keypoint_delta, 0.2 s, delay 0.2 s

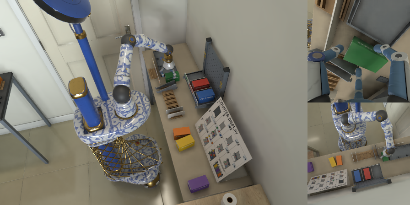R 20 1349 1327, 1 100 0, 99 -1 17, 82, tips 0 -49 147, 42 24 147, -42 24 147. Base. Camera 2217, -6 79 61, 100 8 0

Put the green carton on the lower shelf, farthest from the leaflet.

R500513500496501499504501501t500500500i500500500m500500500 B500500500
